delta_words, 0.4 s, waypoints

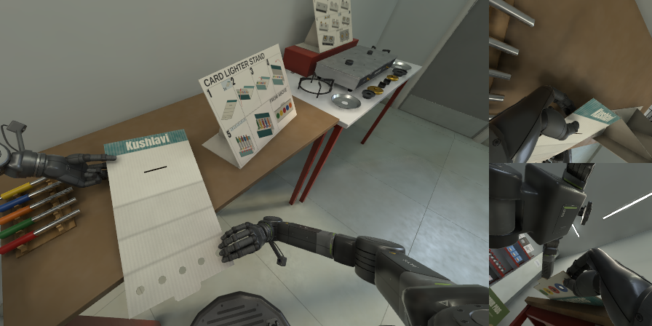R -34 520 136, -89 -7 -44, 18 -96 -21, 0, tips 16 43 124, 21 54 125, 4 53 125, -12 52 122, -28 50 109. L -373 412 362, 92 10 37, 18 -97 -19, 17, tips 15 -31 125, 23 -62 125, 6 -65 125, -10 -40 66, -22 -39 60. Base. Camera 491, 2 75 66, 100 -3 0

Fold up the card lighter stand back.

R right 0 tipaway 0t502535480i499479489m500493497r501493497l500498499 L up 1 tipaway 0 close 15t500492500i500508500m500508500r500499500l500500500 B500500500
